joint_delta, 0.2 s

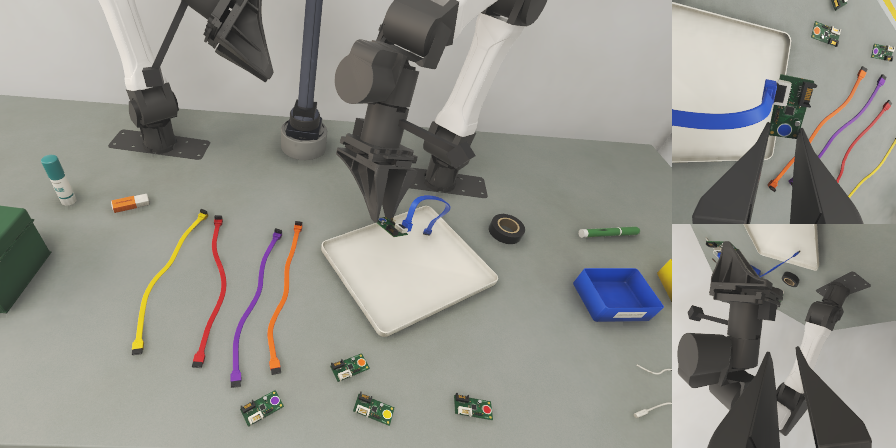R joints 45 -23 103 53 52 -74, 232 -31 282, -2 84 -54, -71 -39 -59, 21. L joints 39 -14 117 56 100 -108, 343 163 151, 39 -8 -92, 52 -80 29, 24. Camera 793 104 570, -70 -1 -71, -10 99 9

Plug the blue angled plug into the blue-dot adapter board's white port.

L477503561441452476495
